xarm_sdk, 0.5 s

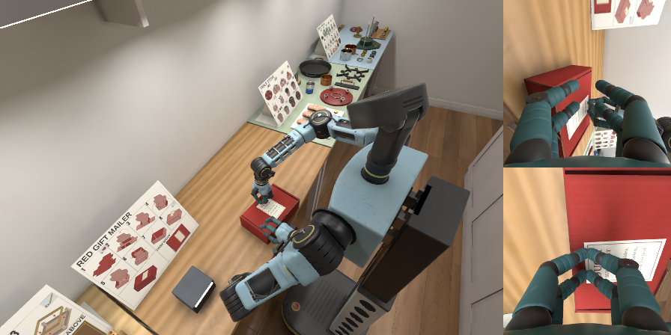R 456 -4 93, 1 0 -100, -100 -1 -1, 0, tips 19 -4 129, 19 6 129, -19 4 129, -19 -5 129. L 328 120 138, 90 1 -44, 44 1 90, 22, tips 19 19 131, 19 -19 131, -19 -19 131, -19 19 131. Base. Camera -12 517 1059, 48 -49 -73, -76 -65 -7
right.set_servo_cartesian([456.0, -4.1, 93.2, -179.5, 0.1, -89.2])
right.set_gripper_position(0)
right.move_thumb(18.6, -3.9, 128.9)
right.move_index(18.6, 5.5, 128.6)
right.move_middle(-18.6, 4.0, 128.6)
right.move_ring(-18.6, -5.4, 129.0)
left.set_servo_cartesian([328.2, 120.1, 138.1, 116.1, 0.3, 90.6])
left.set_gripper_position(166)
left.move_thumb(18.6, 19.1, 130.9)
left.move_index(18.6, -19.0, 130.9)
left.move_middle(-18.6, -19.0, 131.3)
left.move_ring(-18.6, 19.4, 130.9)
base.move(0.0, 0.0, 0.0)

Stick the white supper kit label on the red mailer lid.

right.set_servo_cartesian([398.7, -5.4, 86.5, -180.1, 0.0, -89.0])
right.move_thumb(18.6, -5.2, 128.5)
right.move_index(18.6, -1.6, 127.3)
right.move_middle(-18.6, -2.0, 126.8)
right.move_ring(-18.6, 1.1, 127.3)
left.set_servo_cartesian([324.0, 174.5, 145.4, 116.0, 0.1, 91.0])
left.move_thumb(18.7, 19.3, 130.7)
left.move_index(18.6, -18.5, 131.3)
left.move_middle(-18.6, -18.9, 131.3)
left.move_ring(-18.6, 20.4, 130.5)
base.move(-0.2, 0.0, 0.0)
